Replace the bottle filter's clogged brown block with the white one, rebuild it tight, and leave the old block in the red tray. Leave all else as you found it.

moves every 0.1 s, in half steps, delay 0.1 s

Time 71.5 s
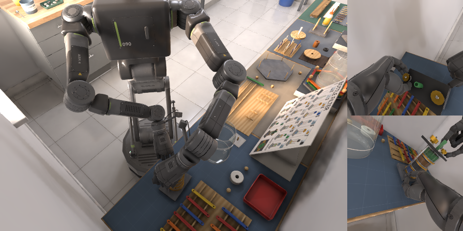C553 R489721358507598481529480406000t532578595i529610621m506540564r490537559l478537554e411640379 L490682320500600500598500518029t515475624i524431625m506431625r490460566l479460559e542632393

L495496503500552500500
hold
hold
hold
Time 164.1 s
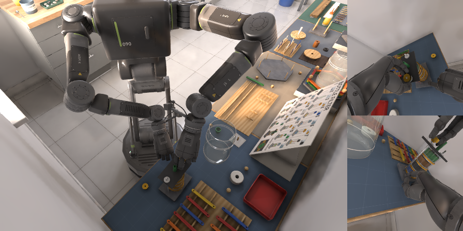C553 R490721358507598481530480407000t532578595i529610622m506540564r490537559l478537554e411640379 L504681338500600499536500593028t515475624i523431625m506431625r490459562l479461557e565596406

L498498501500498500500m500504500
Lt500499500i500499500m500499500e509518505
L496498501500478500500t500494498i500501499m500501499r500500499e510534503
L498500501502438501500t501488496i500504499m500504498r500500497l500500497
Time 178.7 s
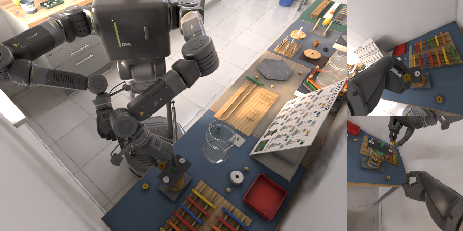C553 R436677358506598483530482406000t532578595i529610622m506540564r490537559l478537554e352603389 L484670325500600500406500534019t515472624i524437625m506438625r490457557l478459552e517601384

R410436480 L470504481500540500500
R410436480e410480594 L470506481499540502500
R412438480e425494594 L472508482499540502500
R411436478 L472512482498540499500
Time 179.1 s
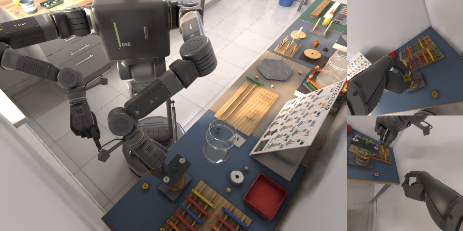C553 R415663353506598483530482406000t532578595i529610622m506540564r490537559l478537554e335599407 L476672320500600500421500561019t515472624i524437625m506438625r490457557l478459552e516601384

R411436478 L472526482498540499500
R411436478 L470536481499540502500e490516499
R416440481 L472552482499540502500
R422444481 L470564481500540500500t501493498m500503499
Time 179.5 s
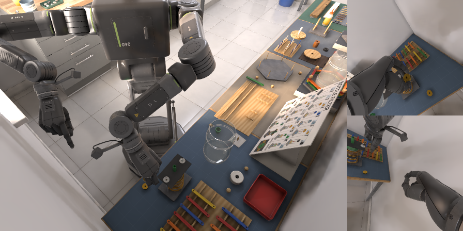C553 R399653349506598484530483406000t532578595i529610622m506540564r490537559l478537554e325600425 L471679317500600500438500579019t515472624i524437625m506438625r490457557l478459552e515605384

R440454486 L470574481500540500500t501492498i499504499
R459468491 L470576481499540502500r500500499l500499499
R480482497 L472582482498540501500e491580504
L470584481498540501500m500504498e492598512
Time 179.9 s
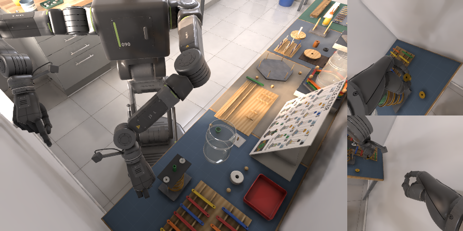C553 R390646347506598484530483406000t532578595i529610622m506540564r490537559l478537554e322602431 L464694313500600500463500593019t515471624i523436625m506437625r490457556l478458551e512617384

R501498502 L472588482499538502500e483608518
L474588482499536502500e469602523
L482582489498524501500e466588526
L491570495498514499500e464572527
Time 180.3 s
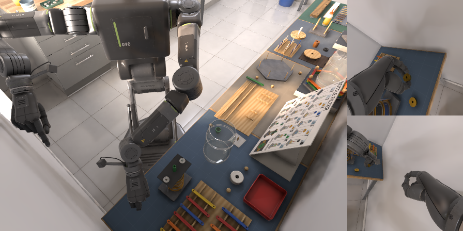C553 R390646346506598484530483406000t532578595i529610622m506540564r490537559l478537554e322602431 L459712309500600500485500599019t515471624i523437625m506438624r490457556l478458551e507636388

L498550499e469548523
L501532502e477530515
L504514501t500494499i500504499m500502499
L501504502t499496499i500503499
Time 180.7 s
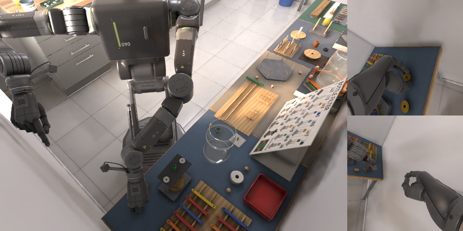C553 R390646347506598484530483406000t532578595i529610622m506540564r490537559l478537554e322602431 L459720309501600500488500599019t515471624i523437625m506438624r490457556l478458551e503643391

Lt499495499l501501501
Lt500495499r500500501
hold
hold
hold
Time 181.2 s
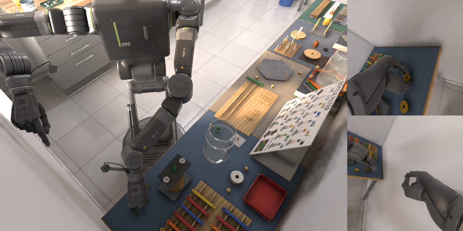C553 R390646347506598484530483406000t532578595i529610622m506540564r490537559l478537554e322602431 L459720309500600500487500599019t514472624i524437625m506438624r490457557l478459552e503643391

R505496504 L503498503
hold
hold
R503498503 L503498503
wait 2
Lt500496499i500501500
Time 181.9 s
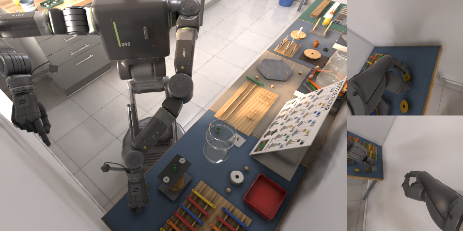C553 R390646347506598484530483406000t532578595i529610622m506540564r490537559l478537554e322602431 L459720309500600500487500599019t515472624i524437625m506438624r490457557l478459552e503644391

Lt500504501i500491502m500496501r500501502l500500501
Lt500517502i501476503m500485503r500505523l503506509
Lt499532501i499470502m500470503r498484555l502502535
Lt501535498i500465499m498466501r497448562l498474554
